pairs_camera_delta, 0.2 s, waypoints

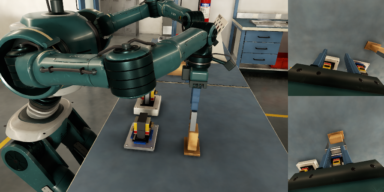R 153 21 753, -2 90 43, -15 43 -89, 31. L 171 -78 958, -1 90 43, -15 43 -89, 55. Base. Camera 505, 1 -90 -43

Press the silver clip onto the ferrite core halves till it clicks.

R: position x=-33 y=-24 z=+1 rotation rx=-0.1 ry=-0.1 rz=+0.1 grip=-31 | L: position x=+0 y=+0 z=+0 | base forward=+0 left=+0 turn_left=+0.0
